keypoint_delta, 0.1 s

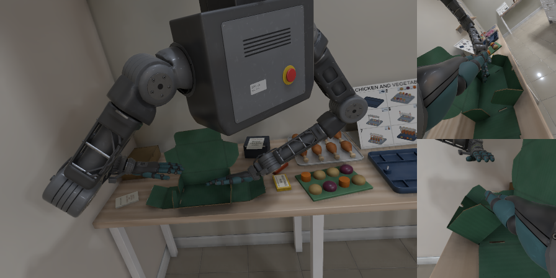R -43 668 825, -51 75 -42, -85 -34 41, 30, tips 55 104 74, 27 144 97, 4 154 102, -18 145 98. L -291 564 835, 32 94 8, -94 33 -6, 29, tips 56 -104 75, 27 -143 97, 4 -153 102, -17 -145 98. Base. Camera 680, -8 42 90, 98 18 0

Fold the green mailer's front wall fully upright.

R501503502501498497501499497t500500500i500500500m500500500r500501499 L515526494516492531506491519t500500500i500500500m500500500r500500501
